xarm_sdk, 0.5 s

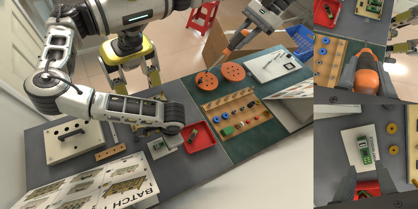R 492 -83 882, 0 0 -100, -100 5 0, 33. L 350 271 1086, -4 -49 -87, -100 8 0, 29. Base. Camera 607 -212 1451, -40 26 -88, 48 88 5
right.set_servo_cartesian([492.2, -83.4, 882.4, 180.0, -0.1, -93.0])
right.set_gripper_position(253)
left.set_servo_cartesian([350.4, 271.4, 1085.7, 179.9, -29.7, -94.7])
left.set_gripper_position(222)
base.move(0.0, 0.0, 0.0)

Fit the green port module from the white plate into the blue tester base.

right.set_servo_cartesian([490.7, -94.7, 829.6, 179.9, -0.1, -92.9])
left.set_servo_cartesian([350.3, 271.3, 1086.0, 179.9, -29.8, -94.7])
left.set_gripper_position(10)
